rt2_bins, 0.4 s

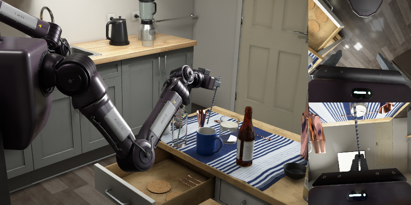R 539 -650 419, 69 -64 -33, 68 73 0, 5. L 510 -47 349, 0 0 -100, 0 100 0, 110. Camera -965 -513 882, 94 6 -34, 7 -100 1

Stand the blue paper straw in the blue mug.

0 128 128 107 135 135 128 242 128 128 128 128 128 128 0
